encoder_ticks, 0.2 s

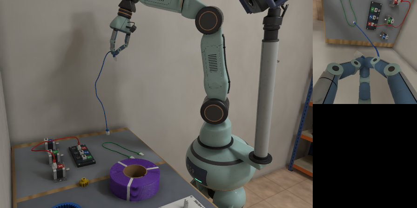R joints 49 -3 77 15 86 -27, 335 -282 462, 24 -9 -97, 91 -33 26, 0, tips 0 -8 147, 7 2 148, -6 3 148. Torso joints 202. Base. Camera 717 724 552, -50 -82 -29, -86 51 6
2609,2018,2920,2219,3024,1735,0,0,-8,147,7,2,148,-6,3,148,202,0,0,2048

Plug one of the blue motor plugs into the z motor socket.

2609,2019,2920,2219,3024,1735,0,0,-1,143,-3,-2,142,4,-2,142,202,0,0,2048
